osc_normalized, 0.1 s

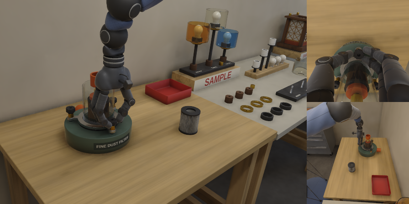R 814 9 892, 0 0 -100, 49 87 0, 24, tips 0 -24 175, 15 23 177, -15 22 177. Camera 387 713 1345, 35 -83 -43, -91 -41 7

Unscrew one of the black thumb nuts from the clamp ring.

[0.006, 0.001, 0.000, 0.000, 0.000, 0.000, 0.69, 0.000, 0.000, 0.000, 0.000, 0.000, 0.000, 0.000, 0.000, 0.000]
